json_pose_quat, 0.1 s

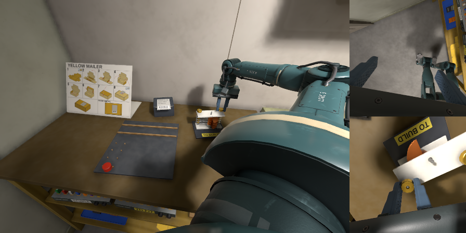R 300 -652 115, 0 0 -100, 86 52 0, 23. L 402 421 359, 0 0 -100, 0 -100 0, 110. Base. Head -48 37. Camera 87 -65 501, 53 -59 -60, -74 -67 0
{"right": {"position": [0.300, -0.652, 0.115], "rotation": [0.000, -0.492, -0.871, -0.001], "gripper": 0.023}, "left": {"position": [0.402, 0.421, 0.359], "rotation": [0.000, 1.000, 0.000, 0.000], "gripper": 0.110}, "base": [0.000, 0.000, 0.000], "head": [-0.838, 0.645]}

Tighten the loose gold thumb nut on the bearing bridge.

{"right": {"rotation": [0.000, -0.546, -0.838, -0.001], "gripper": 0.013}}
